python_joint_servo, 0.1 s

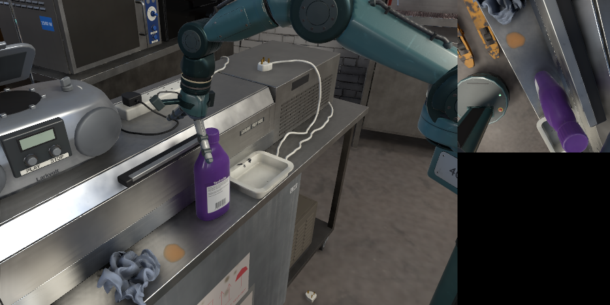R joints 23 27 58 58 3 56 33, 497 -413 272, 13 -9 -99, 9 -99 10, 106, tips 0 -92 101, 10 90 104, -10 90 105. Torso joints 916. Camera 706 253 670, -35 -78 -52, -91 41 0
arm.servo_j([0.403, 0.478, 1.013, 1.009, 0.052, 0.969, 0.569])
arm.gripper.move(0.106)
arm.move_thumb(0.000, -0.092, 0.101)
arm.move_index(0.010, 0.090, 0.104)
arm.move_middle(-0.010, 0.090, 0.105)
torso.move(0.916)

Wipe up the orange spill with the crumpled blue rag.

arm.servo_j([0.386, 0.455, 0.987, 1.066, 0.081, 0.912, 0.151])
arm.move_thumb(0.000, -0.090, 0.104)
arm.move_index(0.010, 0.091, 0.104)
arm.move_middle(-0.010, 0.091, 0.105)
